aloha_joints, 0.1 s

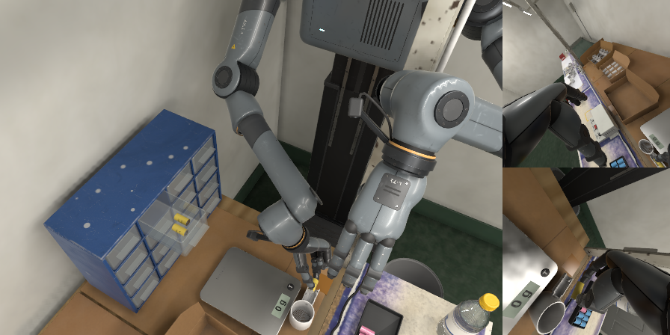R joints 43 10 -61 67 74 -62 -136, 507 126 96, 42 49 -76, -91 22 -35, 10, tips 17 27 124, 25 63 125, 6 44 67, -13 41 60. L joints 46 54 -31 117 46 -93 53, 603 179 478, 0 0 -100, -100 0 0, 96, tips 17 13 122, 29 -106 123, 6 -107 125, -18 -107 121. Torso joints 810. Camera 921 181 986, -55 -31 -77, -49 87 0
[0.804, 0.934, -0.543, 2.049, 0.804, -1.615, 0.921, 1.00, 0.017, 0.013, 0.122, 0.029, -0.106, 0.123, 0.006, -0.107, 0.125, -0.018, -0.107, 0.121, 0.747, 0.171, -1.071, 1.167, 1.289, -1.081, -2.375, 0.10, 0.017, 0.027, 0.124, 0.025, 0.063, 0.125, 0.006, 0.044, 0.067, -0.013, 0.041, 0.060, 0.810]

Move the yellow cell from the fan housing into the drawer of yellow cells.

[0.805, 0.934, -0.544, 2.050, 0.804, -1.616, 0.923, 1.00, 0.017, 0.013, 0.122, 0.029, -0.106, 0.123, 0.006, -0.107, 0.125, -0.018, -0.107, 0.121, 0.706, 0.259, -1.035, 1.336, 1.244, -1.075, -2.211, 0.00, 0.018, 0.033, 0.123, 0.024, 0.059, 0.124, 0.006, 0.044, 0.067, -0.013, 0.041, 0.060, 0.810]
